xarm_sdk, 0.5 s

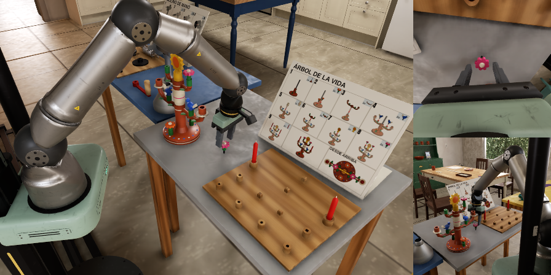R 534 189 862, -9 10 -99, -76 -65 0, 49. Base. Camera 372 -649 1514, 9 79 -60, 99 -12 -1
arm.set_servo_cartesian([533.8, 189.0, 862.0, 179.8, 7.8, -49.3])
arm.set_gripper_position(378)
base.move(0.0, 0.0, 0.0)

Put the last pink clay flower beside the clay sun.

arm.set_servo_cartesian([533.5, 189.0, 840.8, 179.8, 7.8, -49.4])
arm.set_gripper_position(338)
base.move(-0.1, 0.1, 0.0)
